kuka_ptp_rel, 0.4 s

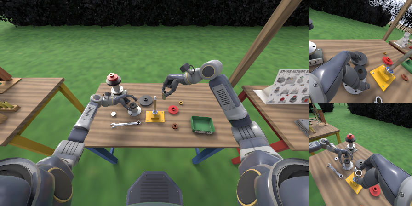R joints 37 60 -53 95 73 -80 27, 509 -55 1085, -22 48 -85, 91 42 0, 10, tips 15 27 124, 15 61 125, 6 45 63, -10 42 56, -22 41 51. L joints 41 44 -52 51 97 -65 -18, 587 158 886, -22 -79 -57, -96 27 0, 81, tips 15 1 124, 24 -94 125, 6 -95 125, -10 -41 66, -22 -39 59. Torso joints 616. Base. Head 0 50. Camera 112 1 1473, 64 0 -77, 0 -100 0

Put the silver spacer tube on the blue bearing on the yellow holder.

R: PTP_REL {A1 -7.60, A2 1.74, A3 -0.52, A4 -6.21, A5 -3.08, A6 3.88, A7 1.51}
R: GRIP(0.0)
L: GRIP(80.8)
